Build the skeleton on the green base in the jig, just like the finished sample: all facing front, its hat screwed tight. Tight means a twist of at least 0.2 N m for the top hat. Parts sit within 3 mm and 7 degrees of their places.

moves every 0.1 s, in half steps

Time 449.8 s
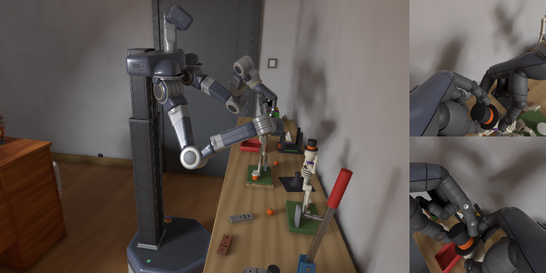C521 R566598547477541588597500525030t515523624i523569625m506567625r490543556l478542551e487618506 L566586548500600498404501526006t497468624i532439626m507455570r490459562l479460556e540588613

Lt507507500i493492500
Lt514509500i487492500
Lt515506500i486495500
Lt510500500i491501500
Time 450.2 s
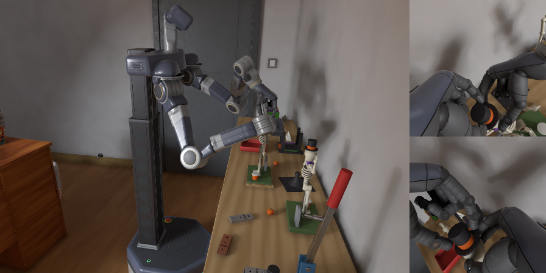C521 R566598547478541588597500525030t515523624i523569625m506567625r490543556l478542551e487618506 L566586548500600498404501527018t510476624i519430626m507455570r490459562l479460556e540588613

Lt505492499i497509499
Lt502486497i500515497
Lt498485497i501515497
Li502514497
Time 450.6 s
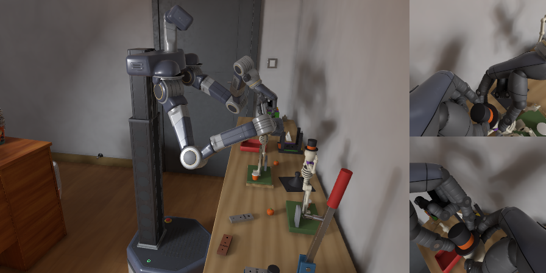C521 R566598547477541588597500525030t515523624i523569625m506567625r490543556l478542551e487618506 L566586548500600497404501527013t513473624i515435626m507455570r490459562l479460556e540588613

Li503514496
Lt497485497i504514496
Lt497484497i505515496
Lt497483497i505515496
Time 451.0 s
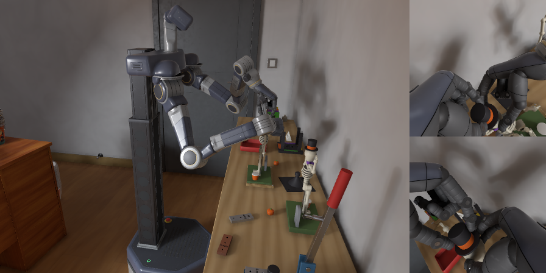C521 R566598547478541588597500525030t515523624i523569625m506567625r490543556l478542551e487618506 L566586548500600497404501526011t509472625i521435626m507455570r490459562l479460556e540588613

Lt498482497i503516496
Lt499482497i501516496
Lt501482497i499516495
Lt496496499i503503499
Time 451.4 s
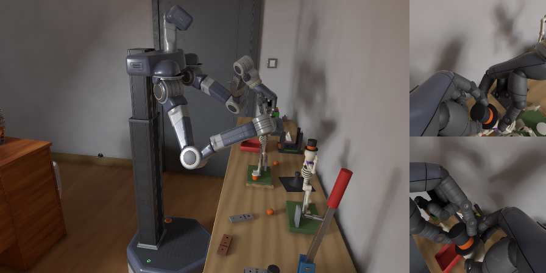C521 R566598547478541588597500525030t515523624i523569625m506567625r490543556l478542551e487618506 L566586548500600498404501527004t501467624i528440626m507455570r490459562l479460556e540588613

Lt496499500i503500500
Rt503534488i498480494 Lt496501500i505498500
Lt499502500i502497500
Lt505506500i496494500
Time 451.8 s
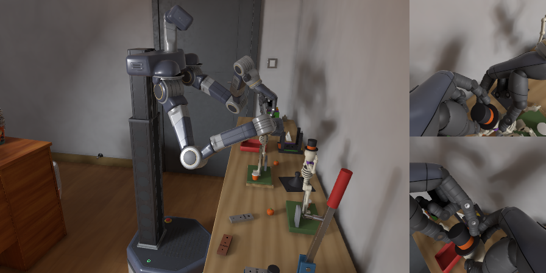C521 R566598547477541588597500525030t515523624i524569625m506567625r490543556l478542551e487618506 L566586548500600498404501526007t497469624i532437626m507455570r490459562l479460556e540588613

Lt512508500i489492500
Lt515508500i486493500
Lt512503499i489498499
Lt506495499i494506499
